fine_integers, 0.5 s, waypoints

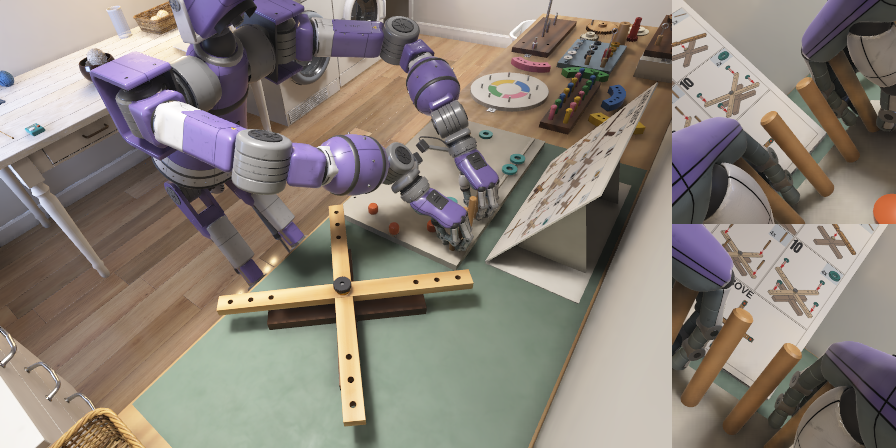R 637 72 39, 22 0 -98, 98 0 22, 18, tips 15 31 125, 24 64 125, 6 64 125, -10 40 66. L 638 191 37, 19 -9 -98, -89 41 -21, 21, tips 15 -28 124, 24 -64 125, 6 -64 125, -10 -40 66. Base. Camera 876 -542 736, -49 52 -70, 79 61 -10
63712,7164,3889,21034,21112,2313,1792,1518,3065,12473,2367,6353,12528,622,6362,12516,-1010,4008,6606,63844,19093,3695,-16280,25441,-2712,2106,1471,-2772,12413,2353,-6375,12546,621,-6381,12526,-1001,-4041,6630,0,0,0

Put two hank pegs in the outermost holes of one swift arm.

63746,7148,3888,21036,21110,2311,674,1528,3481,12491,2375,5423,12542,623,5922,12540,-1008,4009,6555,63906,19063,3635,-16273,25431,-2735,574,1460,-3438,12418,2358,-5329,12558,621,-5430,12537,-999,-4041,6640,6,8,-1
